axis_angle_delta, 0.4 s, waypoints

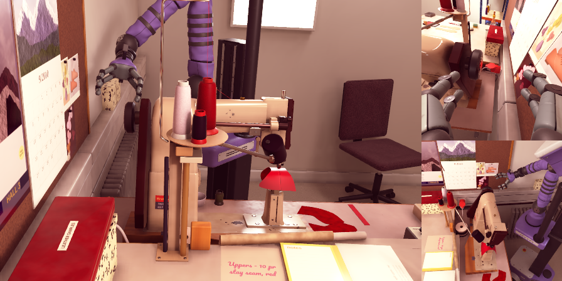R 456 28 1164, 63 64 -44, 76 -63 17, 106, tips 19 -61 147, 18 61 147, -18 61 147, -18 -61 147. Camera 1263 1132 1515, -70 -62 -35, -67 74 5

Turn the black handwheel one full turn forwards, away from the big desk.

position: -0.4 -0.9 1.0; rotation: 0.50 0.77 -0.39 20.5; thumb: 0.0 0.0 0.0; index: 0.0 0.1 0.0; middle: 0.0 -0.1 0.0; ring: 0.0 0.0 0.0
